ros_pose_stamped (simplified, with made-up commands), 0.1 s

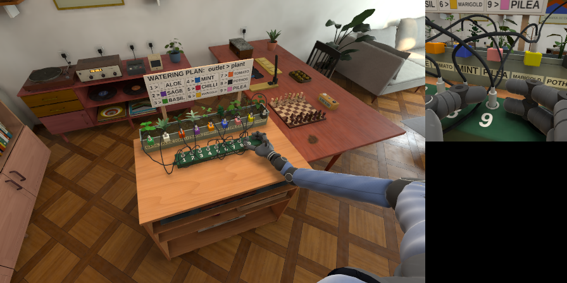R 931 -360 74, 92 38 -8, 38 -92 1, 24, tips 0 -25 159, 15 22 160, -15 22 160. Base. Camera 136 -20 920, 68 -9 -73, -14 -99 0
pose: {position: {x: 0.9306, y: -0.3603, z: 0.0742}, orientation: {x: -0.721, y: -0.147, z: -0.665, w: 0.129}}
gripper: {position: 0.0241}
thumb: {thumb_x: 0.0000, thumb_y: -0.0248, thumb_z: 0.1591}
index: {index_x: 0.0152, index_y: 0.0219, index_z: 0.1600}
middle: {middle_x: -0.0152, middle_y: 0.0217, middle_z: 0.1602}
base: {forward: 0.0000, left: 0.0000, turn_left: 0.000}

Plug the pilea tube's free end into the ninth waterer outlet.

pose: {position: {x: 0.9120, y: -0.3822, z: 0.0873}, orientation: {x: -0.720, y: -0.148, z: -0.665, w: 0.130}}
gripper: {position: 0.0287}
thumb: {thumb_x: 0.0000, thumb_y: -0.0292, thumb_z: 0.1592}
index: {index_x: 0.0152, index_y: 0.0278, index_z: 0.1600}
middle: {middle_x: -0.0152, middle_y: 0.0277, middle_z: 0.1603}
base: {forward: 0.0000, left: 0.0001, turn_left: 0.001}
